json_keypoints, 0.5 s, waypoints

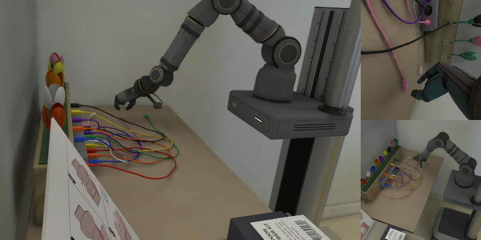R 538 -218 45, -2 -67 -74, 100 -3 0, 10, tips 12 23 105, 13 55 105, 5 36 62. Base. Camera 740 908 413, -34 -88 -33, -94 33 10
{"arm": {"points": [540.5, -138.0, 134.7, 522.9, -217.7, 45.5, 552.8, -218.6, 45.4], "thumb": [12.4, 23.3, 104.5], "index": [12.8, 55.3, 105.1], "middle": [5.3, 36.4, 61.9]}, "base": [0.0, 0.0, 0.000]}

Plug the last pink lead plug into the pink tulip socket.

{"arm": {"points": [542.5, -145.6, 100.8, 524.6, -224.9, 11.3, 554.7, -226.1, 11.4], "thumb": [12.5, 23.2, 104.6], "index": [12.6, 55.3, 105.1], "middle": [5.2, 36.5, 62.1]}}
